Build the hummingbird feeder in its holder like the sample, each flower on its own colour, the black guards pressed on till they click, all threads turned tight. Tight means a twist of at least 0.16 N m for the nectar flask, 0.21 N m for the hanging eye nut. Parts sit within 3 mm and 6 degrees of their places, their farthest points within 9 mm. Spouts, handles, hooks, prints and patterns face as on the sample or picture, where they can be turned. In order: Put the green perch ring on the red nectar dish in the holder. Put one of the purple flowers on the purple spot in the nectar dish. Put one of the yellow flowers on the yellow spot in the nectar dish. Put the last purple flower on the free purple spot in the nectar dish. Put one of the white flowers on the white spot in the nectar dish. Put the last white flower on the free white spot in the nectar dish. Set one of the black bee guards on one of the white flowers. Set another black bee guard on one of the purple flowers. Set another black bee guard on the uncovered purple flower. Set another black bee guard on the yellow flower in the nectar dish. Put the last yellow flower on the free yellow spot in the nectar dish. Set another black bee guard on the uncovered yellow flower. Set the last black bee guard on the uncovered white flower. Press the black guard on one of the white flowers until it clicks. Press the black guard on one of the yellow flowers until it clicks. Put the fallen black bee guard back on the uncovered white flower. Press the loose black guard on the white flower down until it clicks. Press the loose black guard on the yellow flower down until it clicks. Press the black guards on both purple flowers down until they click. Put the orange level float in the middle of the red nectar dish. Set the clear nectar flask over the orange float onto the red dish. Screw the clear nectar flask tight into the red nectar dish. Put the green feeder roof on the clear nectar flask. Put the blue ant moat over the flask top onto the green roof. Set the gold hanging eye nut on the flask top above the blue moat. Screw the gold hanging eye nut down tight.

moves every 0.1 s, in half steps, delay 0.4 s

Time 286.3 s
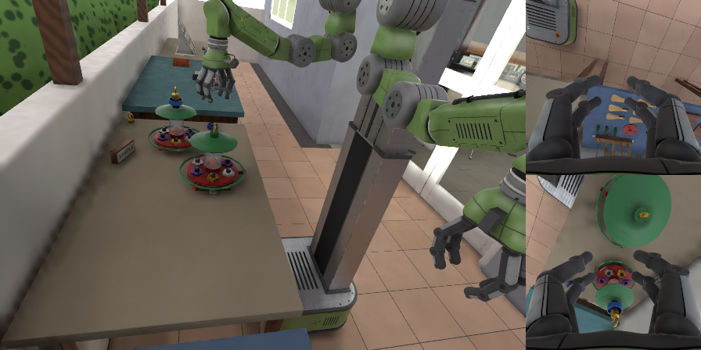C532 R469578493499600499434499424057t518463646i518537647m482536646r482463646e536540522 L588580323500600500538500407036t518526647i518474647m482474647r482526647e584539396

R485500619e495502530
R485500619e491496529
R483498617e485494531
R485500617
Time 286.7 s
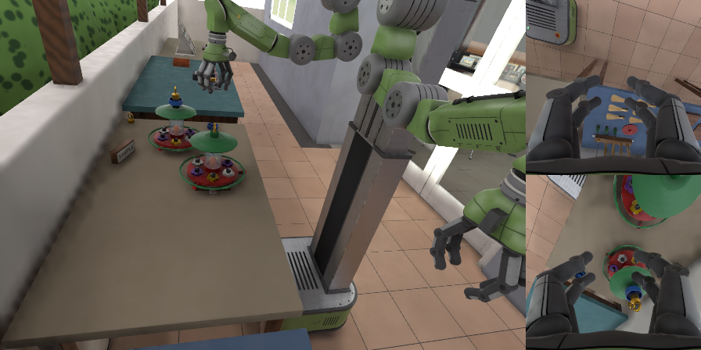C532 R466579516500600499435499424057t518463646i518537647m482536646r482463646e538539529 L588580322500600500538500407036t518526647i518474647m482474647r482526647e584539396

R485502617
R486504615
R484514615
R484528611e474500537
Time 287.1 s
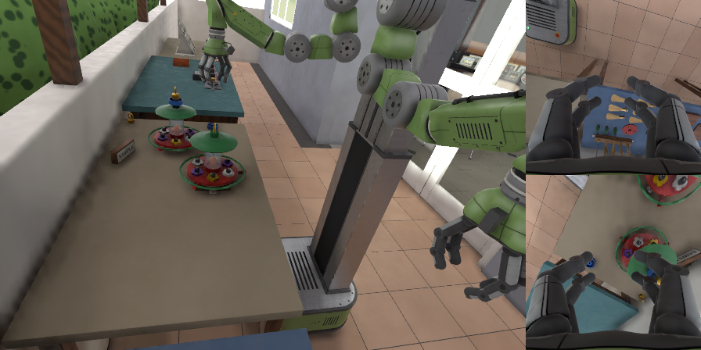C532 R462579540500600499435499424057t518463646i518537647m482536646r482463646e536539535 L588580322500600500538500407036t518526647i518474647m482474647r482526647e584539396

R488552597e478510534
R491574582
R494594560
R494604540
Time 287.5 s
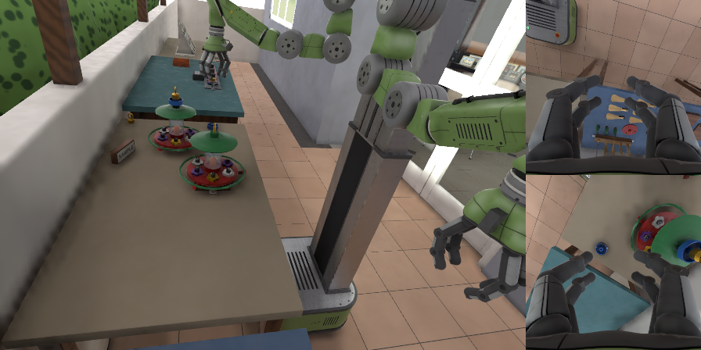C532 R459581563500600499434499424057t518463646i518537647m482536646r482463646e531538543 L588580322500600500538500407036t518526647i518474647m482474647r482526647e584539396

R498614518
R501614506
R502610500
R500604498
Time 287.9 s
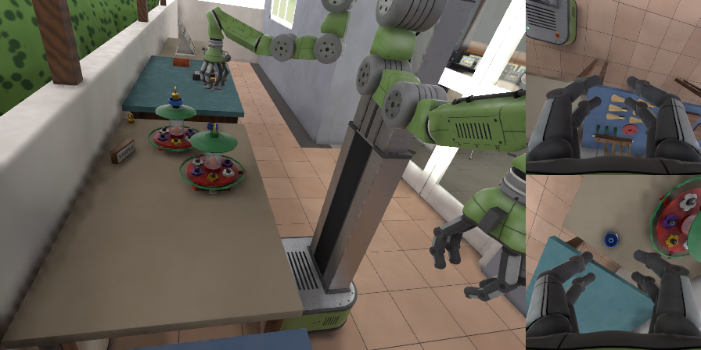C532 R457597579500600499434499424057t518463646i518537647m482536646r482463646e527542550 L588580323500600500538500407036t518526647i518474647m482474647r482526647e584539396

R500588496
R500572496
R502552498
R502534498
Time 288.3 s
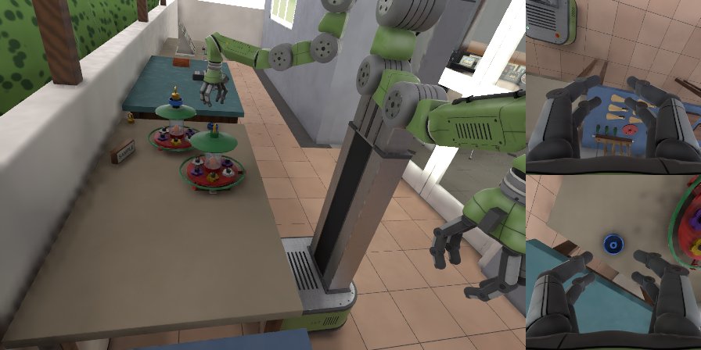C532 R457619581500600499434500424057t518463646i518537647m482536646r482463646e527552551 L588580322500600500538500407036t518526647i518474647m482474647r482526647e584539396

R502516500
hold
hold
hold
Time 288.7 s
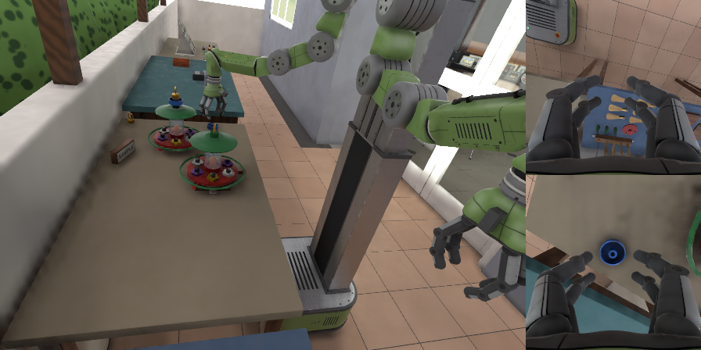C532 R457633580500600499434500424057t518463646i518537647m482536646r482463646e526556551 L588580323500600500538500407036t518526647i518474647m482474647r482526647e584539396

R502518500
R504536500
R504548500
R502546502502500500500
R502538500
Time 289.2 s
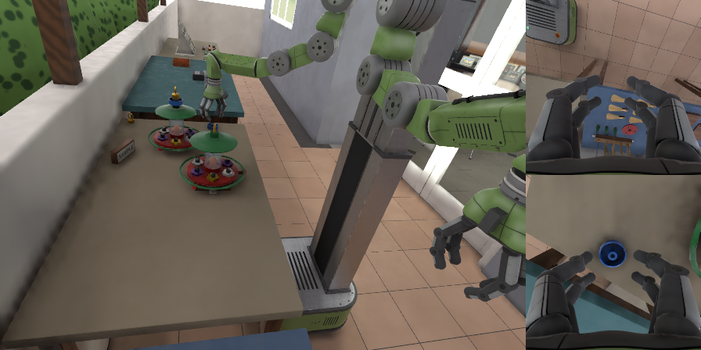C532 R457634580500600500434499424057t518463646i518537647m482536646r482463646e526557551 L588580322500600500538500407036t518526647i518474647m482474647r482526647e584539396

R502524500
R502512500
hold
hold
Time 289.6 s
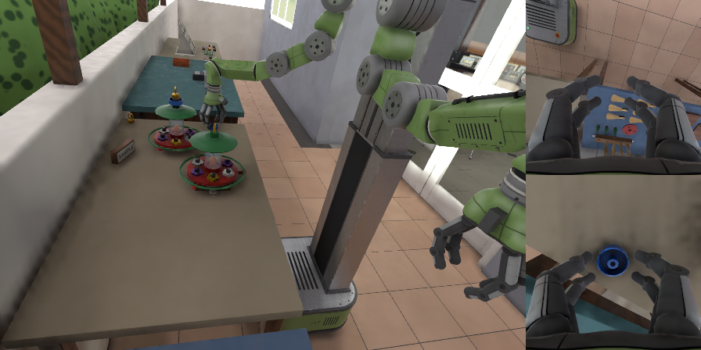C532 R457643580500600500434500424057t518463646i518537647m482536646r482463646e525558551 L588580322500600500538500407036t518526647i518474647m482474647r482526647e584539396

hold
R502500502t500505500i500494500m500495500r500505500
R502502502t500511500i500489500m500489500r500511500
Rt500512500i500488500m500488500r500512500
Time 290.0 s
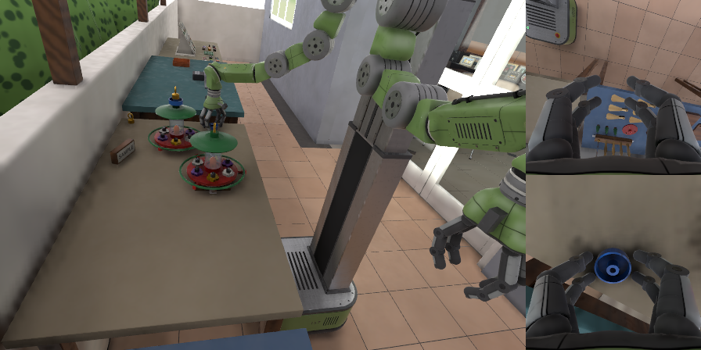C532 R457646580500600500434500424057t518463646i518537647m482536646r482463646e524559551 L588580322500600500538500407036t518526647i518474647m482474647r482526647e584539396

Rt500501500i500498500m500498500r500502500
Rt500507498i500488497m500488497r500511497
Rt500518494i500474491m500474491r500525492
Rt500527490i500463483m500463484r500537484
R500498500i500465484
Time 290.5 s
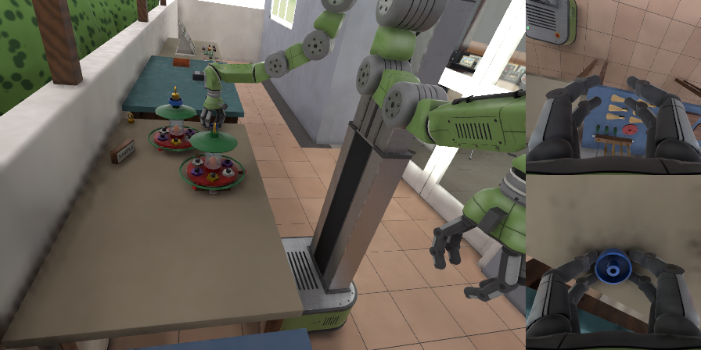C532 R457647580500600500434500424040t518473647i518528647m482528647r482471646e524559551 L588580322500600500538500407036t518526647i518474647m482474647r482526647e584539396

R500490500
R502480500
R502470500
R502462500
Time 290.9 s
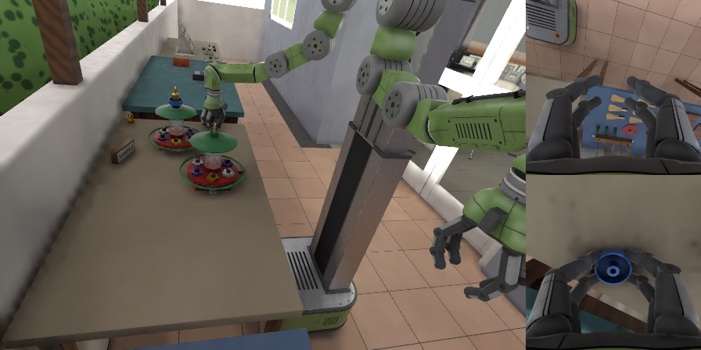C532 R457647580500600500434500424034t519475646i518525646m482525646r482474646e524559551 L588580323500600500538500407036t518526647i518474647m482474647r482526647e584539396

R503446488
R505434474
R506416462500498500500
R507404456
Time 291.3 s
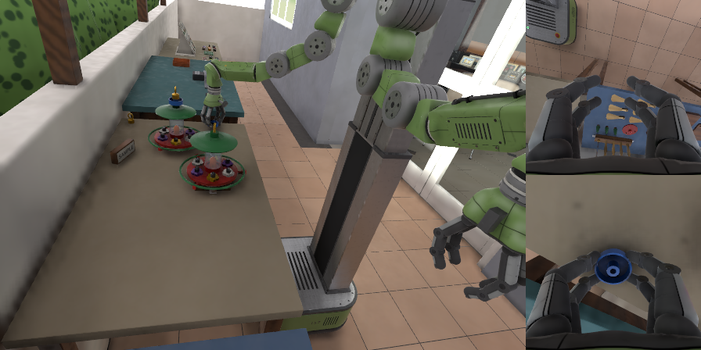C532 R457642580500600501434500424034t519475646i518525646m482525646r482474646e525559551 L588580323500600500538500407036t518526647i518474647m482474647r482526647e584539396

R507396454498496498500
R505396452498496498500
R505398452e508462483
R507400450498498498500
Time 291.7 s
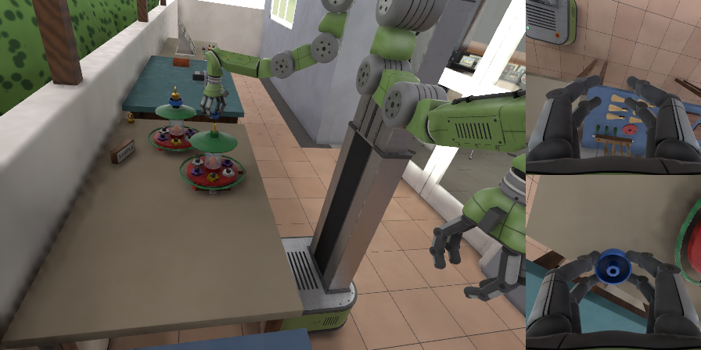C532 R458628574499600501435500424034t519475646i518525646m482525646r482474646e529558548 L588580323500600500538500407036t518526647i518474647m482474647r482526647e584540396

R508404445498496498500
R509410437
R510420425500496500500
R511434413
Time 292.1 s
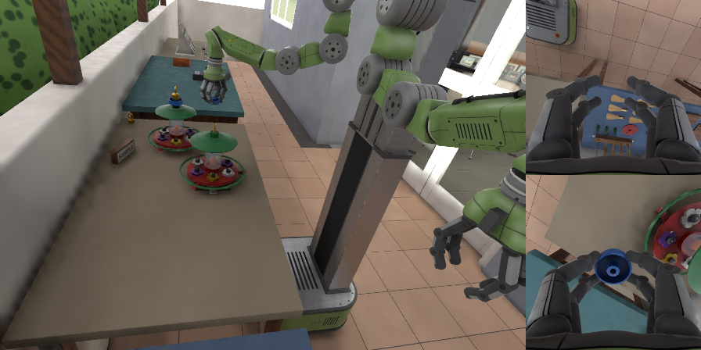C532 R459607564499600501436500423034t519475646i518525646m482525646r482474646e533553544 L588580322500600500538500407036t518526647i518474647m482474647r482526647e584539396

R513462401498496498500
R514484393
R514496389498496498500
R516498389
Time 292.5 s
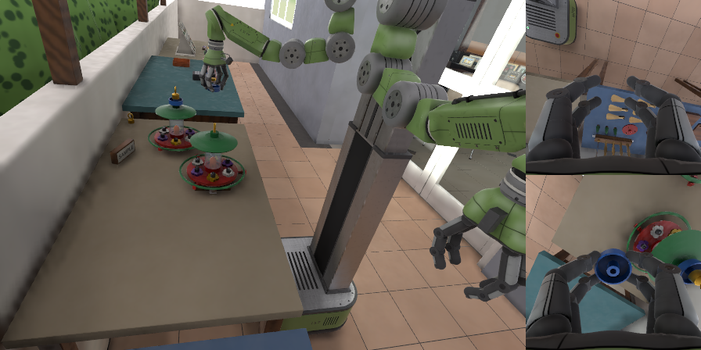C532 R460589550499600501438500421034t519475646i518525646m482525646r482474646e535546540 L588580322500600500538500407036t518526647i518474647m482474647r482526647e584539396

R516500391498496500500e505500470
R516500391
R514500391498498500500
R514498391498498500500
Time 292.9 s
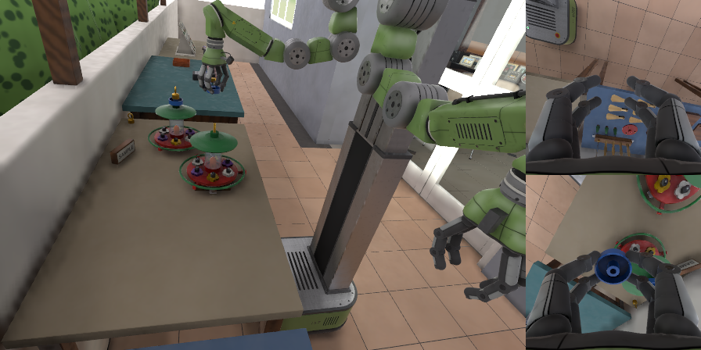C532 R463586528500600501440501420034t519475646i518525646m482525646r482474646e536544533 L588580322500600500538500407036t518526647i518474647m482474647r482526647e584539396

R513500397498496500500
R512500405
R511500421498496500500
R511498437
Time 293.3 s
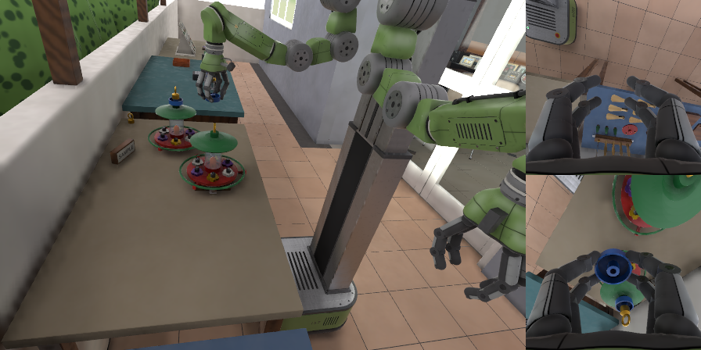C532 R465586505500600501442501419034t519475646i518525646m482525646r482474646e536545527 L589580322500600500538500407036t518526647i518474647m482474647r482526647e584539396

R509498457498498502500
R507498473
R503496486
hold
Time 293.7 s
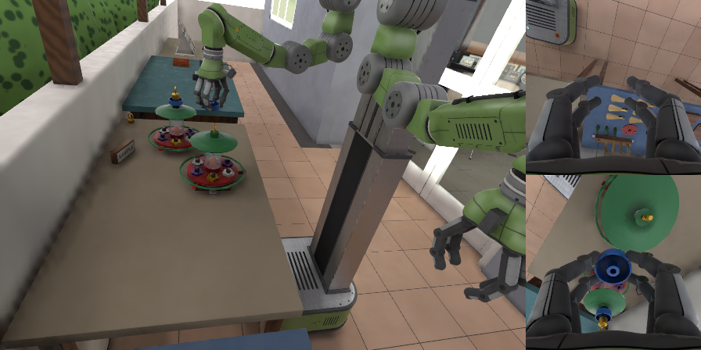C532 R467586486500600501444501417034t519475646i518525646m482525646r482474646e533545520 L588580322500600500538500407036t518526647i518474647m482474647r482526647e584539396

hold
hold
R507500489
R513502473
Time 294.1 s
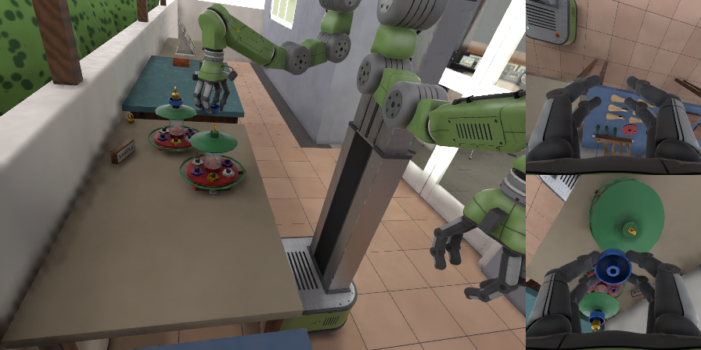C532 R468585480500600500444500417034t519475646i518525646m482525646r482474646e533545517 L589580322500600500538500407036t518526647i518474647m482474647r482526647e584539396

R519502456
R519502450t499524490i501466485m501466485r501534485
R519506456498498498500i501466485m501466485r501534485
R513508469i501466484m501466484r501534484e500496486
R510510485i501466485m501466485r501534485
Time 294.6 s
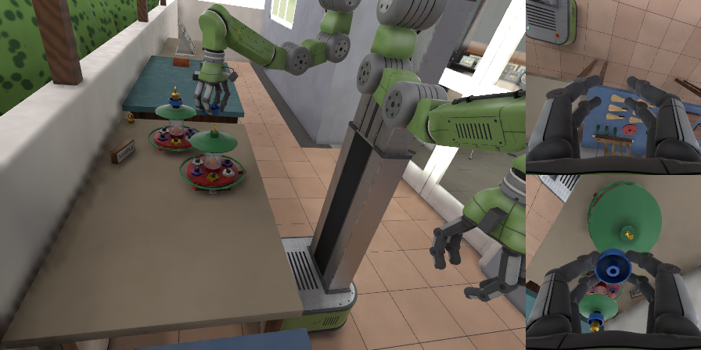C532 R469586477500600500444500417034t519475646i518525646m482525646r482474646e533546516 L588580322500600500538500407036t518526647i518474647m482474647r482526647e584539396

R507510495i501466485m501466485r501534485
R504514500i501465484m501466484r501534485
R502520502i501465484m501466484r501534485
R500528502i501465484m501466484r501534485
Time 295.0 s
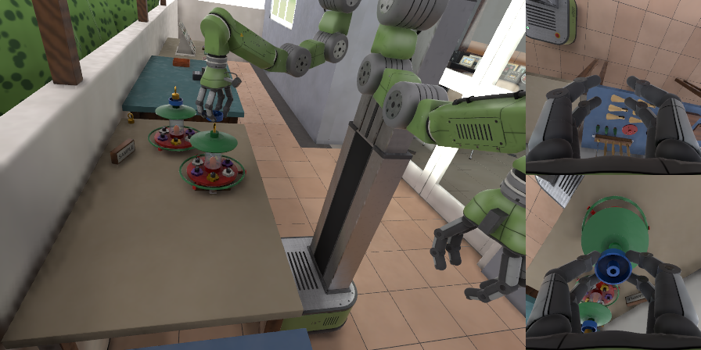C532 R472587468501600500445500417034t519475646i518525646m482525646r482474646e532546512 L588580322500600500538500407036t518526647i518474647m482474647r482526647e584539396

R500532502i501466484m501466485r501534485
R502534502i501466484m501466485r501534485
R502530504i502466485m502466485r502534485
R502518504i502466485m502466485r502534485
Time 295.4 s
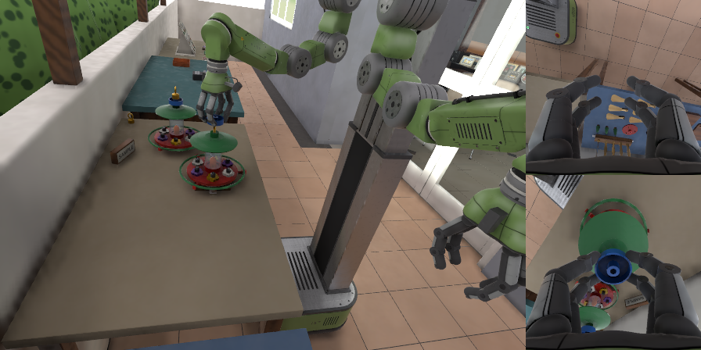C532 R473591467501600500445500417034t519475646i518525646m482525646r482474646e533548512 L588580322500600500538500407036t518526647i518474647m482474647r482526647e584539396

Ri502466485m502466485r502534485
Ri502465484m502466485r502534485
Ri502465484m502466485r502534485
R502500502t499518493i501473490m501473490r501527490
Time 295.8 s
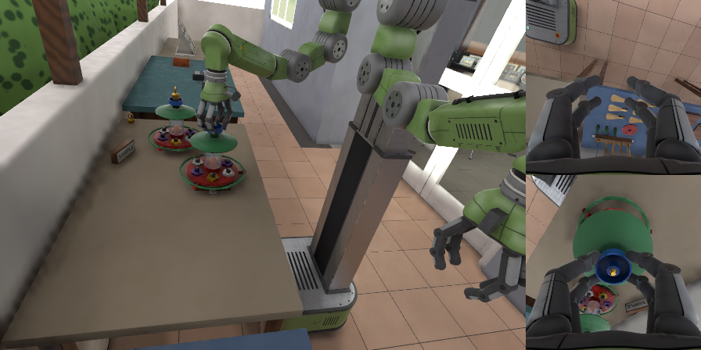C532 R473597467501600500445500417034t519475646i518525646m482525646r482474646e533551512 L588580322500600500538500407036t518526647i518474647m482474647r482526647e584539396

Rt500506499i500490498m500490498r500510498
R502502502t500499500i500501500m500501500r500499500
Rt500499500i500501500m500501500r500499500
R504500502t500499500i500501500m500501500r500499500
R502492502t500498500i500502500m500502500r500499500
R502482502t500495500i500506500m500505500r500495500
R502470502t500493500i500507500m500507500r500494500
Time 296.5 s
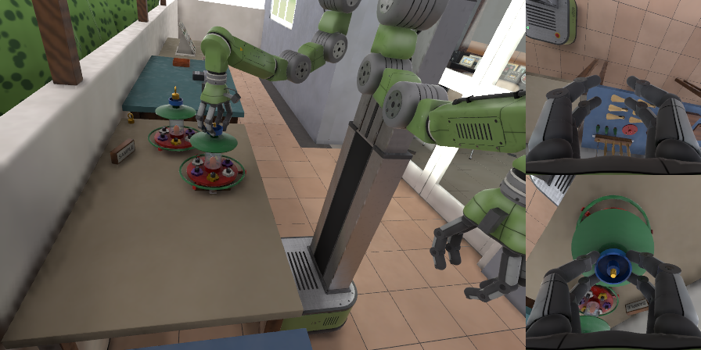C532 R473598467500600500445500417038t519473646i518527646m482527646r482472646e533551512 L589580322500600500538500407036t518526647i518474647m482474647r482526647e584539396

R501462506t499495500m500505500
R498452516500498500500i500502500r500498500
R493448531500494500500
R481460562500492500500
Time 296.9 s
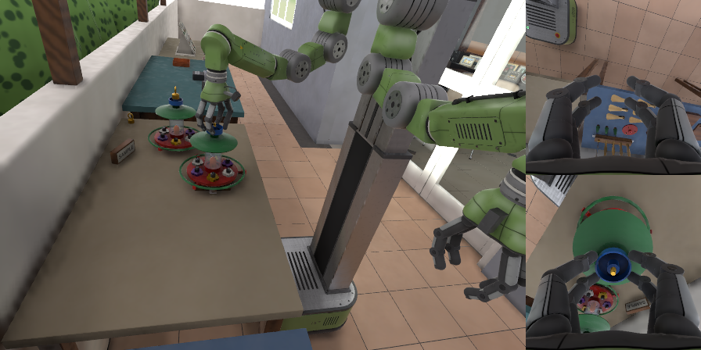C532 R473596467501600500445500417045t519469646i518531646m482530646r482469646e533551512 L588580322500600500538500407036t518526647i518474647m482474647r482526647e584539396

R472478592502490500500
R466490607502490500500
R464494609500490500500
R466498609500490500500
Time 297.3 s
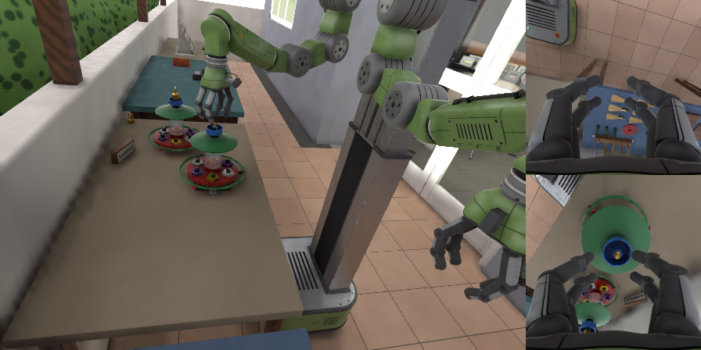C532 R472587471500600499447499415052t518466646i518534646m482534646r482466646e533546513 L589580322500600500538500407036t518526647i518474647m482474647r482526647e584539396

R466500609502490500500
R466500607502490500500e491484531
R466500607502490500500
R466500607502488500500
